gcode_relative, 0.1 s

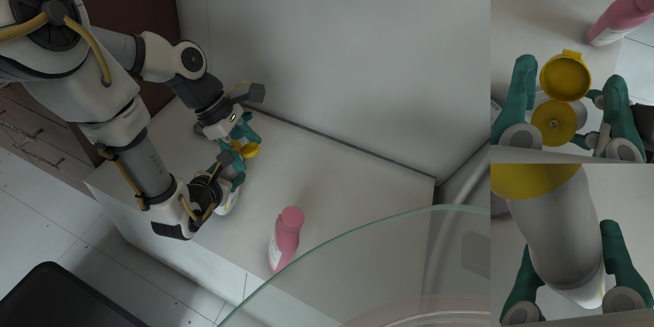R 532 -209 137, 89 3 -46, 3 -100 0, 44. L 538 -247 228, 5 -62 -78, -100 -6 -1, 59. Camera 215 -397 639, 56 26 -78, 47 -88 4

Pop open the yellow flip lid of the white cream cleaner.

T1 G91 G1 X0.0 Y0.0 Z0.0 A0.0 B0.0 C0.0 S34.5
